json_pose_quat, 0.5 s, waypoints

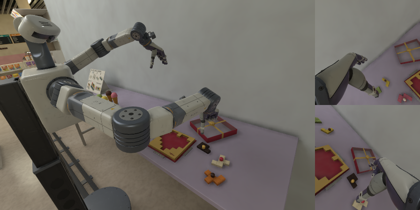R 563 -496 184, 0 6 -100, 90 43 3, 72, tips 15 -12 123, 15 105 124, 6 43 74, -10 40 66, -21 39 60. L 608 -122 443, 0 0 -100, -100 0 0, 96, tips 15 12 123, 21 -106 124, 4 -106 125, -13 -107 122, -28 -104 102. Base. Camera 16 -871 622, 53 73 -43, 77 -63 -11
{"right": {"position": [0.563, -0.496, 0.184], "rotation": [0.013, -0.532, -0.846, -0.025], "gripper": 0.072, "thumb": [0.015, -0.012, 0.123], "index": [0.015, 0.105, 0.124], "middle": [0.006, 0.043, 0.074], "ring": [-0.010, 0.040, 0.066], "little": [-0.021, 0.039, 0.060]}, "left": {"position": [0.608, -0.122, 0.443], "rotation": [0.000, -0.707, 0.707, 0.000], "gripper": 0.096, "thumb": [0.015, 0.012, 0.123], "index": [0.021, -0.106, 0.124], "middle": [0.004, -0.106, 0.125], "ring": [-0.013, -0.107, 0.122], "little": [-0.028, -0.104, 0.102]}, "base": [0.000, 0.000, 0.000]}

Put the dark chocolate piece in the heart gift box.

{"right": {"position": [0.580, -0.483, 0.144], "rotation": [0.000, -0.499, -0.866, -0.001], "index": [0.015, 0.106, 0.124]}, "left": {"position": [0.608, -0.121, 0.444]}}
